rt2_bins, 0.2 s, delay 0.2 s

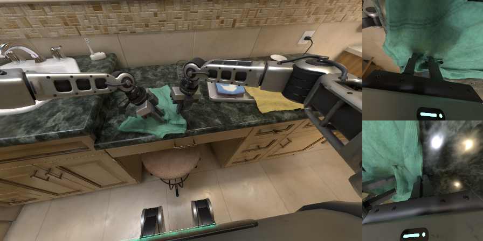R 512 -58 22, 5 25 -97, 22 -95 -23, 4. L 487 27 22, 0 -47 -88, 100 0 0, 30. Base. Head -8 50. Camera 116 -11 431, 64 -9 -77, -14 -99 0

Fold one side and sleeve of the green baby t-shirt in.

0 128 128 128 128 128 128 242 128 128 128 128 128 128 219 128 128 128 128 128
